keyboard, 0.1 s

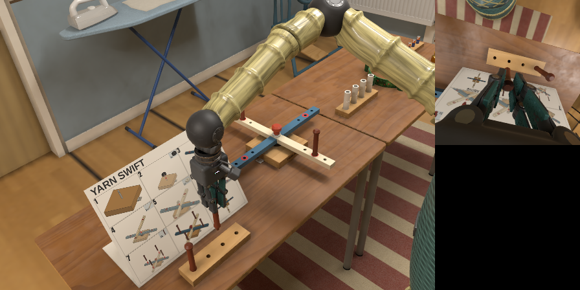R -78 773 763, -1 100 0, -76 0 -65, 18. Base. Camera 959, -5 61 79, 100 9 0

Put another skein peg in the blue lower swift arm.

> d11 r6 w19 x18
